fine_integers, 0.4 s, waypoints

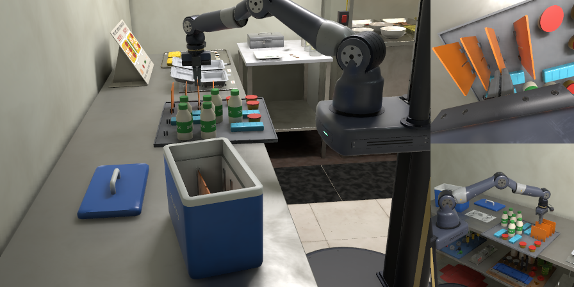R 538 -465 124, 0 0 -100, -100 3 0, 2. Base. Camera 545 1340 629, -3 -92 -39, -100 5 -4
53835,-46513,12387,21809,-22573,29,186,0,0,0

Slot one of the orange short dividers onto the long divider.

53705,-43863,20773,23394,-20933,26,4,-1,17,-1
